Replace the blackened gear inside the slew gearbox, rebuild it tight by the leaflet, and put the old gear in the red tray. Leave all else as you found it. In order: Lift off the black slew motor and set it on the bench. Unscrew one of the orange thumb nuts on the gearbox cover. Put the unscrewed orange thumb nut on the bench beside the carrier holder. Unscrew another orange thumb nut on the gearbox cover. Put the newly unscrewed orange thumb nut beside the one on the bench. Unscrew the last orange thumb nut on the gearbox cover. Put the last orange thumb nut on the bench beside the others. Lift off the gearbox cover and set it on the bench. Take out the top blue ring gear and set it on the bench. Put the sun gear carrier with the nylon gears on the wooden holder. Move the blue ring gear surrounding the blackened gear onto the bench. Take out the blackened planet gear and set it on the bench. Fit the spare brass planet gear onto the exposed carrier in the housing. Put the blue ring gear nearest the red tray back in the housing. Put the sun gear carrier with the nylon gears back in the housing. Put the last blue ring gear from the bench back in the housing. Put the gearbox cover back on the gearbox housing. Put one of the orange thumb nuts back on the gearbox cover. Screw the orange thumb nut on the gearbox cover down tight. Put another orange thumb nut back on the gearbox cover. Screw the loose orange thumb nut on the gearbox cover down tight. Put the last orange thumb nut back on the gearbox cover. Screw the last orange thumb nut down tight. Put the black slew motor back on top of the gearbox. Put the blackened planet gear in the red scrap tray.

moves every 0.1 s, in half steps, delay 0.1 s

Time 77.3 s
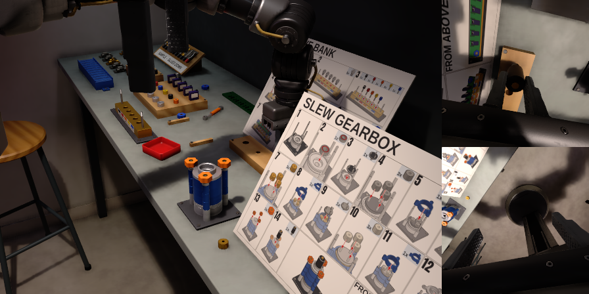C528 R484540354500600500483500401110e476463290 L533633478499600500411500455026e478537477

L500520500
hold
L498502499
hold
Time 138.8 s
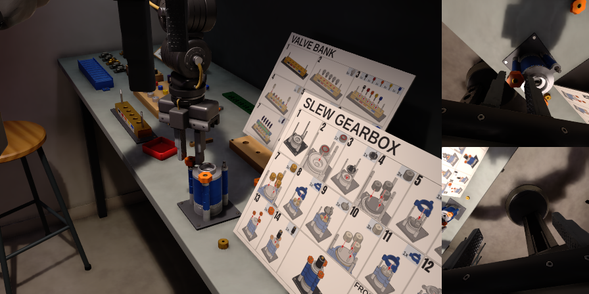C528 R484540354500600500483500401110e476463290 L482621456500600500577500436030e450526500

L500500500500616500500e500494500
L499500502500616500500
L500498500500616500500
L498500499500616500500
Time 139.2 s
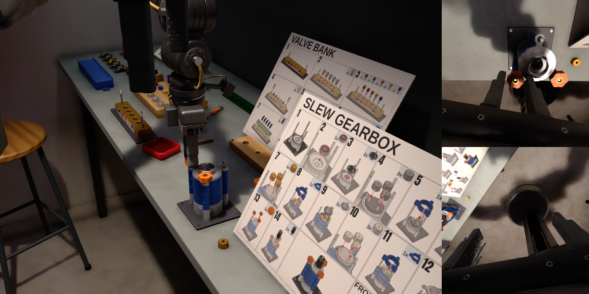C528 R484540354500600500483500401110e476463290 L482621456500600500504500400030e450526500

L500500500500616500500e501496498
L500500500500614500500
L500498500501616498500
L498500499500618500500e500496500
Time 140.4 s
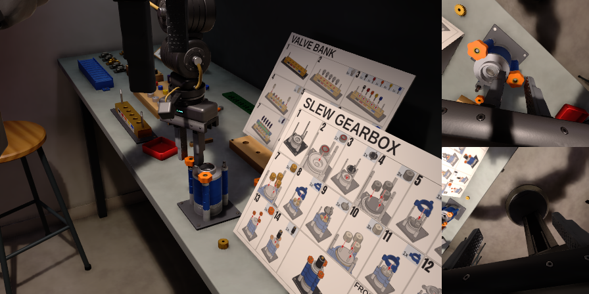C528 R484540354500600500483500401110e476463290 L482621456500600500426500567025e450524500

hold
hold
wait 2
L500500500500454500500
L500500500500406500500e501498498
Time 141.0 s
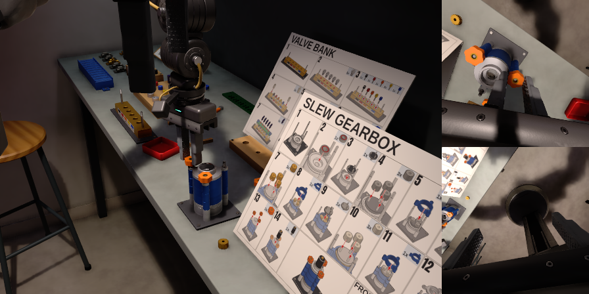C528 R484540354500600500483500401110e476463290 L482621456500600500426500567024e450525500

L500500500500386500500
L500500500500386500500
L500498500500386500500
L500498500500382500500e500500500
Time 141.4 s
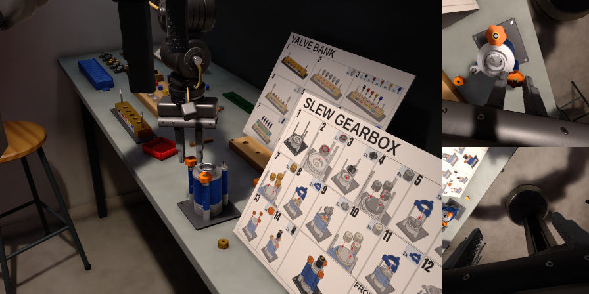C528 R484540354500600500483500401110e476463290 L482621456500600500400500493024e450525500

L500498500500384500500
L500498500500384500500
L500498500500382500500e500500500
L500498500500382500500
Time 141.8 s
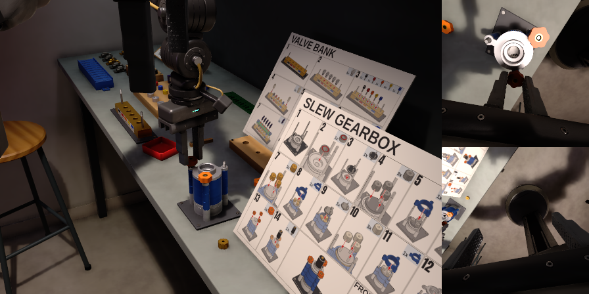C528 R484540354500600500483500401110e475463290 L482621456500600500438500421024e450526500

L500498500500384500500
L500498500500384500500e499498502
L500498500498384499500
L500498500500382500500
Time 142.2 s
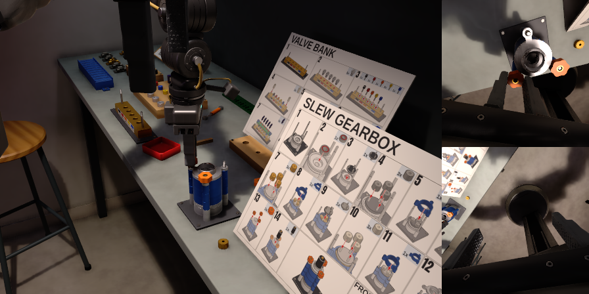C528 R484540354500600500483500401110e476463290 L482621456500600500517500401024e450526500

L500496500500384500500e499498502
L500496500498384499500
L500496500500384500500
L500496500500382500500
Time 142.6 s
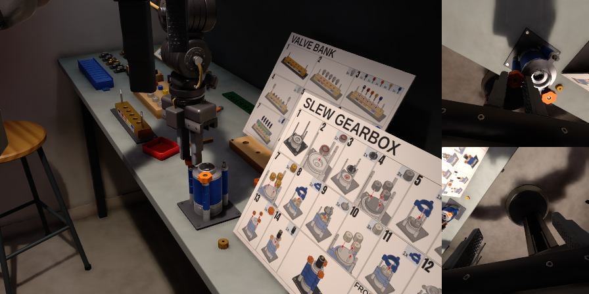C528 R484540354500600500483500401110e476463290 L482621456500600500585500447024e450526500

L500496500501384498500e499496502
L500496500500384500500
L500496500500384500500
L500496500501384498500e499496502
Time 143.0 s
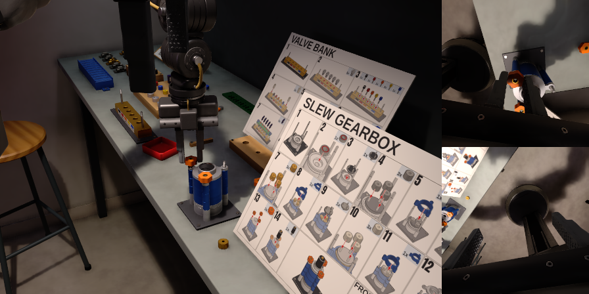C528 R484540354500600500483500401110e476463290 L482621456500600500596500528024e449527500

L500496500500386500500
L500494500500388500500
L498498499500398500500
L498500499500416500500
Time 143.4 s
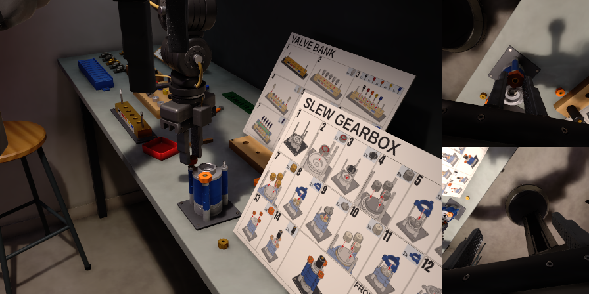C528 R484540354500600500483500401110e476463290 L482620456500600500546500589024e449527501

L500500500500450500500
Le501494498
hold
hold
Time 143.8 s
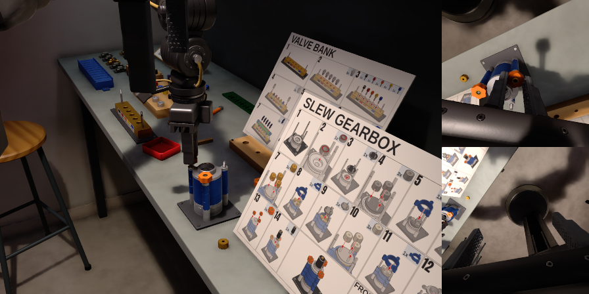C528 R484540354500600500483500401110e476463290 L482621456500600500517500598024e449527500

L500476500500514500500
L506456502500534500500
L532458506500566500500
L559478511502594501500e527480484
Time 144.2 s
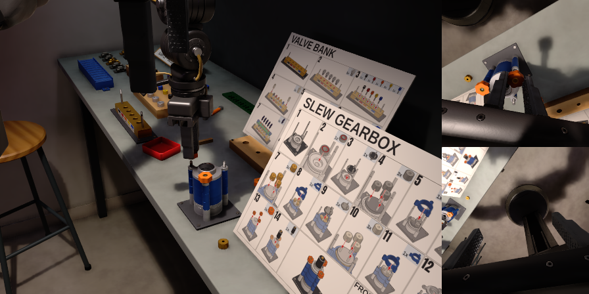C528 R484540354500600500483500401110e476463290 L483615457500600500533500594024e448524500

L585500514500610500500e544488472
L596516516500614500500e551492467
L598524517501614498500
L594526516501614498500
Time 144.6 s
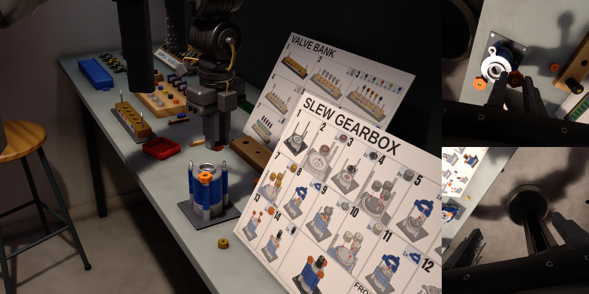C528 R484540354500600500483500401110e475463290 L500616460499600500590501544024e459522494

L576540515501614498500
L555560510501614498500
L527582505500614497500
L509594502500610497500e519552490
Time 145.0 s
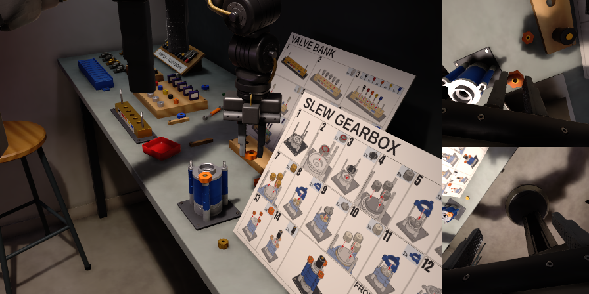C528 R484540354500600500483500401110e475463290 L514625462499600500594501465024e469527487

L499596502500600497500e512562495
L497584500501582498500e512558492
L498558499501548498500
L498536499
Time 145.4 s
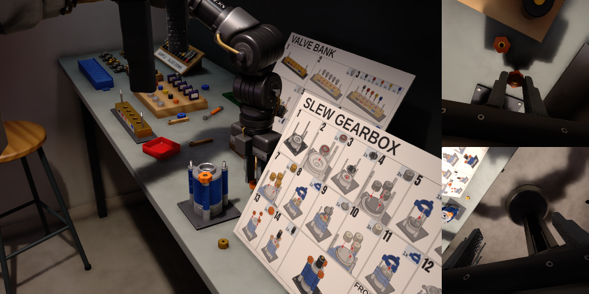C528 R484540354500600500483500401110e475463290 L515644462500600500553500415024e471538485

L500514500
L497506500500500500500
hold
L500502500
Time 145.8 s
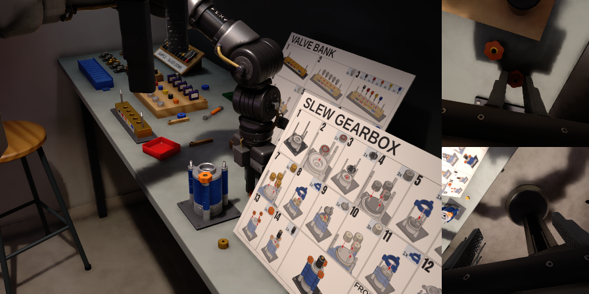C528 R484540354500600500483500401110e475463290 L515646462500600501550500413024e471539484

L500502500499500502510
hold
hold
hold
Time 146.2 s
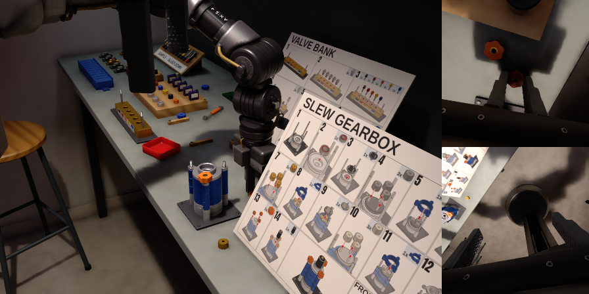C528 R484540354500600500483500401110e475463290 L515646462500600500550500413034e472539484

L500496500501502498500
L500472500501516498500
L500444500500536500500e490468512
L498416499500570500500e484454513
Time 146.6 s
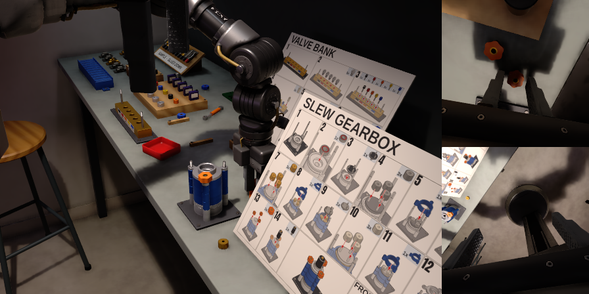C528 R484540354500600500483500401110e476463290 L515643462500600500543500410034e470536486

L498400499500600500500e483434511
L498392499500616500500e484426507
L497392497502618501500e479434509
L485414487502616501500e481452507
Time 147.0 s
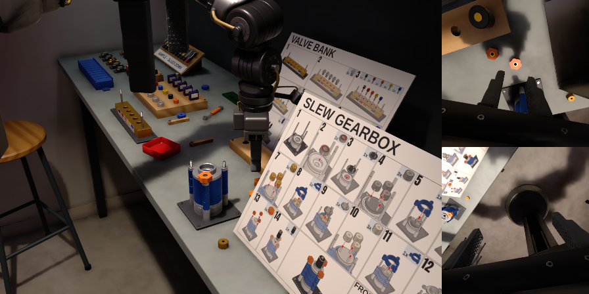C528 R484540354500600500483500401110e476463290 L515622462501600500474500403034e466522488

L469436474500618503500e482458506
L447470458500618503500e485468506
L428498442502618501500e488482505
L419512434500618500500e493492502
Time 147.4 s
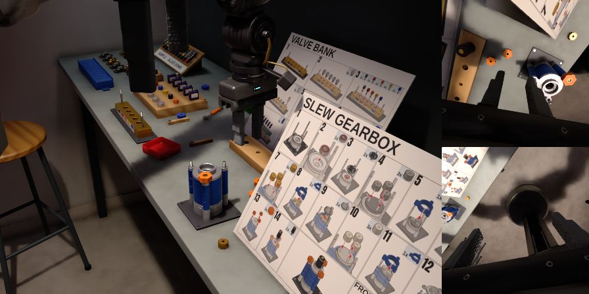C528 R484540354500600500483500401110e476463290 L507612456500600500410500456034e463516489

L420516433500616500500
L431528442499614502500e511522496
L446540455500602503500e516540500
L471540478500566503500
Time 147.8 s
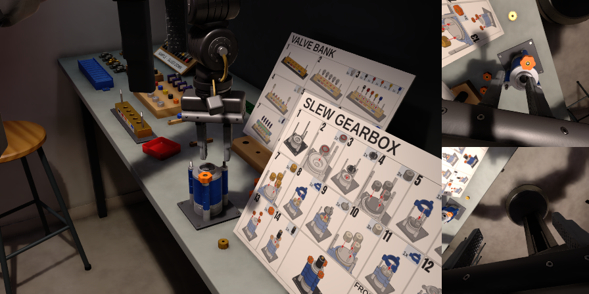C528 R484540354500600500483500401110e476463290 L491616443501600500407500536034e464519489

L489534491499530502465
L498518499
L500506500
hold
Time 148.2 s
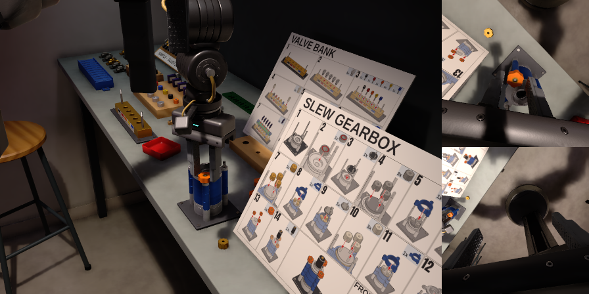C528 R484540354500600500483500401110e476463290 L489622441500600500417500555025e466523489

hold
hold
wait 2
L500500500500452500500
L500500500500406500500
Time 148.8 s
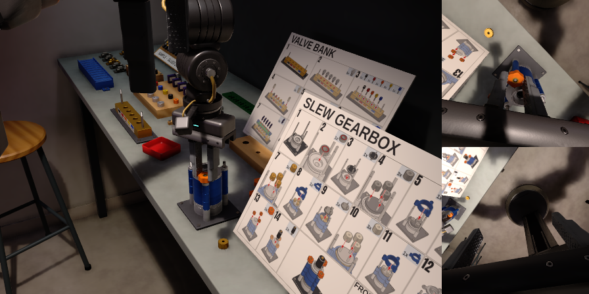C528 R484540354500600500483500401110e476463290 L489622441500600500415500553024e466523489

L500500500500384500500e500502500
L500500500500384500500
L500500500500384500500
L500500500500384500500e500502500
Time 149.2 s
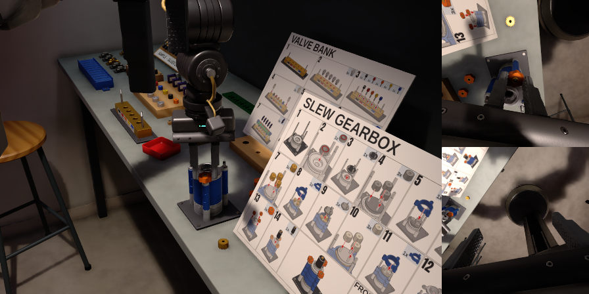C528 R484540354500600500483500401110e476463290 L489622441500600500403500474024e465524489

L500500500500384500500
L500500500500382500500
L500500500500382500500
L500500500500384500500e501500498
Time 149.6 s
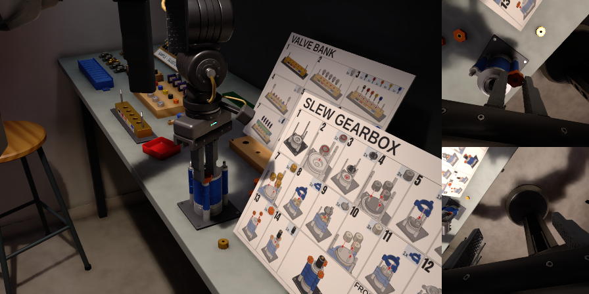C528 R484540354500600500483500401110e476463290 L489622441500600500455500411024e465525489

L500500500500384500500
L500500500500384500500
L500500500500384500500
L500500500500384500500e500502500
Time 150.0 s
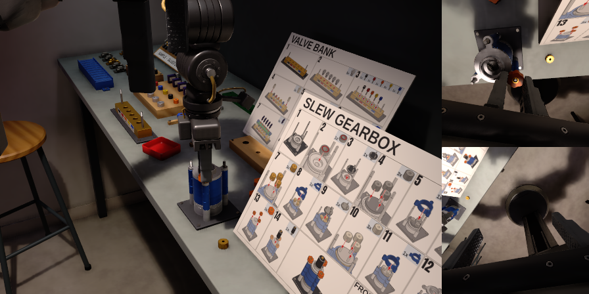C528 R484540354500600500483500401110e476463290 L489622441500600500535500406024e465526490

L500500500500382500500
L500500500500384500500
L500500500500384500500e500502500
L500500500500384500500
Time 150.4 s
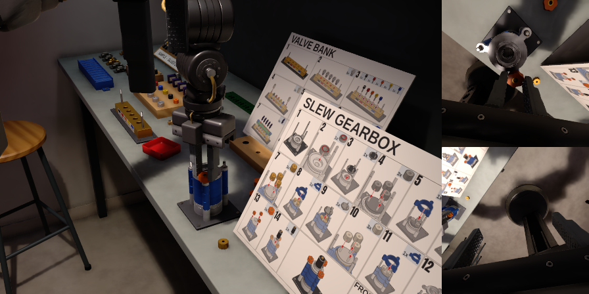C528 R484540354500600500483500401110e476463290 L489622441500600500593500463024e465526490

L500500500500384500500
L500500500500382500500e499502502
L500500500500384500500
L500500500500384500500
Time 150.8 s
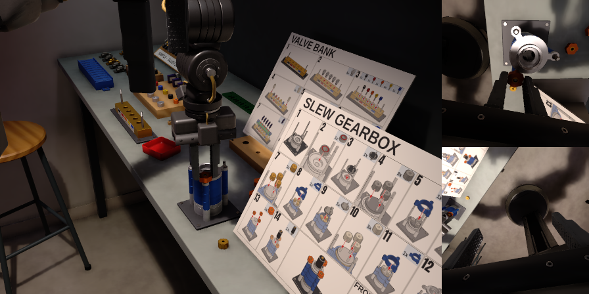C528 R484540354500600500483500401110e476463290 L489622441500600500590500545024e465527490

L500500500500392500500e500502500
L500500500500404500510
L500500500500438500507
hold
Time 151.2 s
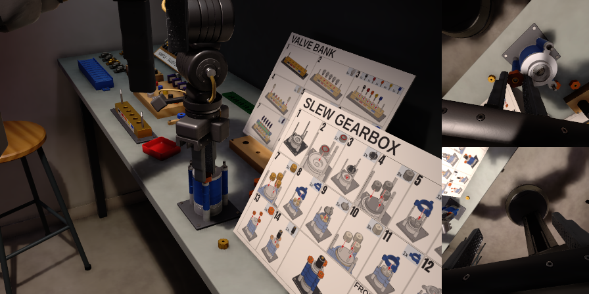C528 R484540354500600500483500401110e476463290 L489622441500600500537500593034e465528490

hold
L500498500500500500500
hold
hold
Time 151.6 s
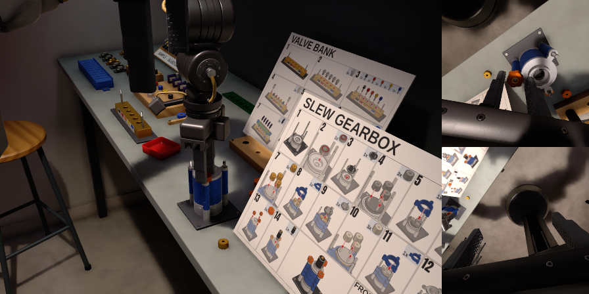C528 R484540354500600500483500401110e476463290 L489622441500600500533500595031e465528490

hold
hold
L498500499500546500500
L498500499500594500500
L500500500500616500500e501494498
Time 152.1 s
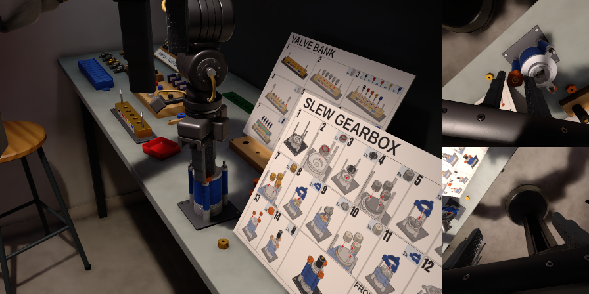C528 R484540354500600500483500401110e476463290 L489622441500600500561500579031e465528490

L500500500500614500500
L500500500500618500500
L498500499500616500500e501496498
L500500500500616500500
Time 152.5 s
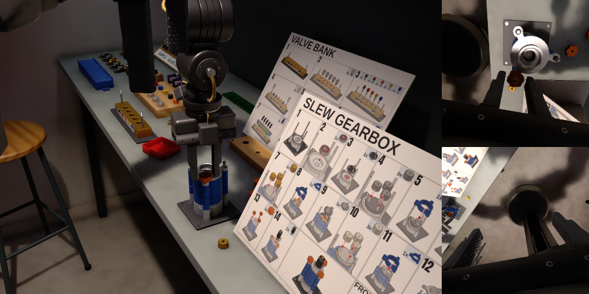C528 R484540354500600500483500401110e476463290 L489622441500600500600500508031e465527490

L500500500500616500500
L500500500500616500500e501494498
L500500500500616500500
L500500500500616500500
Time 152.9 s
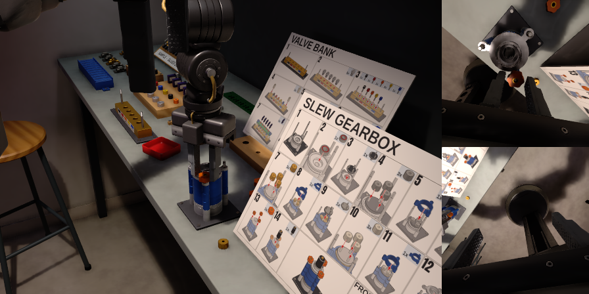C528 R484540354500600500483500401110e476463290 L489622441500600500574500432031e465526490

L500500500500618500500e500494500
L500498500500618500500
L498498499500616500500
L498500499500618500500e500496500
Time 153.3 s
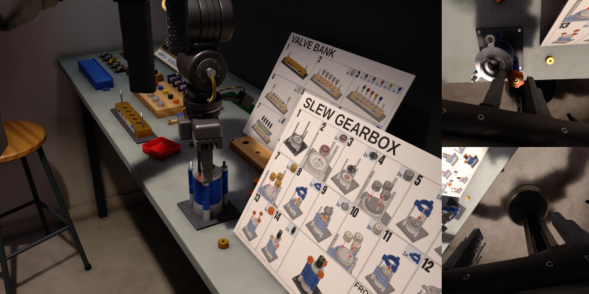C528 R484540354500600500483500401110e476463290 L489622441500600500499500400031e465525489

L500500500498618499500
L501500498498614499500
L500500500500616500500e501494498
L500500500500616500500
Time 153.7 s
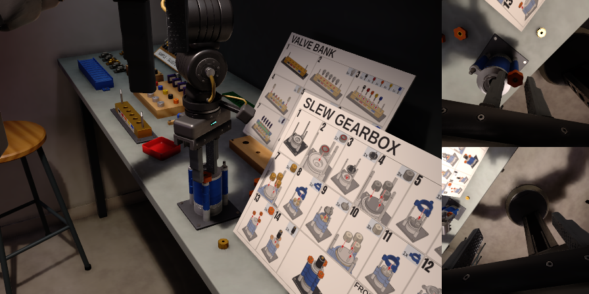C528 R484540354500600500483500401110e476463290 L489622441500600500425500434031e465524489

L500498500500616500500
L500500500500616500500e500494500
L500500500501616498500
L500500500501616498500
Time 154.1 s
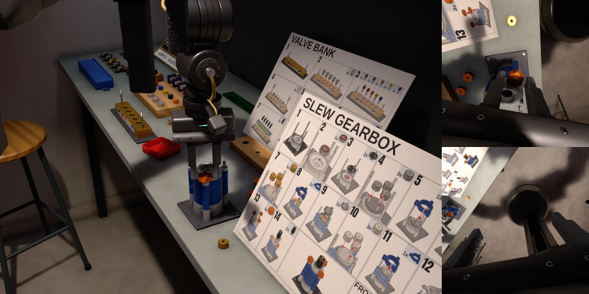C528 R484540354500600500483500401110e476463290 L489622441500600500401500512031e465523489

L498500499500616500500
L500500500502612501500e503492497
L500500500502600501468
L500498500500564500500
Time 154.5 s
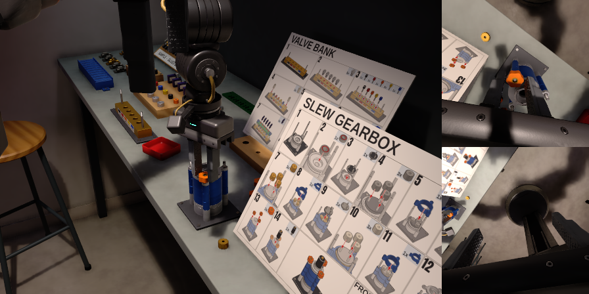C528 R484540354500600500483500401110e476463290 L489622441500600500438500579031e466523488

hold
hold
hold
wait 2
L500500500500452500500
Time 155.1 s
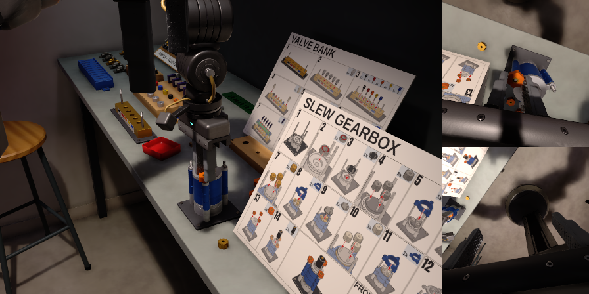C528 R484540354500600500483500401110e476463290 L489622441500600500447500585024e466523489

L500500500500406500500e501500498
L500500500500384500500
L500500500500386500500
L500500500500384500500
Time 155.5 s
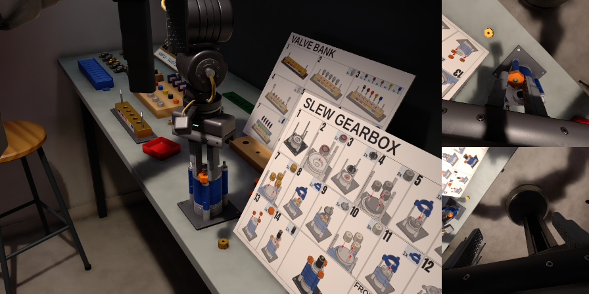C528 R484540354500600500483500401110e476463290 L489622441500600500407500537024e466523489

L500500500500384500500e500502500
L500500500498382499500
L500500500500382500500
L500500500500382500500e499502504
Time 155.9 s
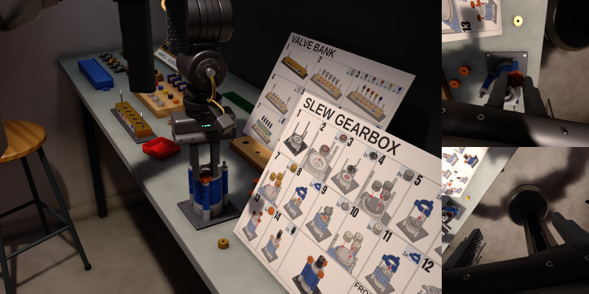C528 R484540354500600500483500401110e475463290 L489622441500600500410500456024e465524489

L500500500500382500500
L500500500500384500500
L500500500500382500500e499502502
L498500499500384500500
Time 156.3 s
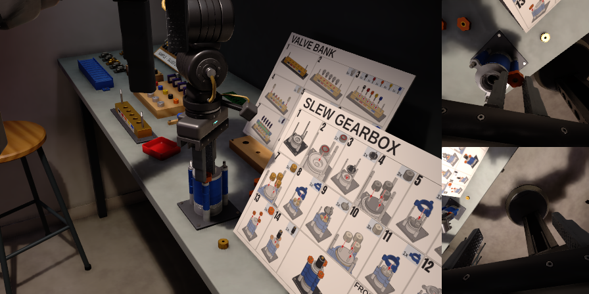C528 R484540354500600500483500401110e476463290 L489622441500600500473500404024e465525489

L498500499500384500500
L498500499500384500500e500502500
L498500499500384500500
L498500499500384500500
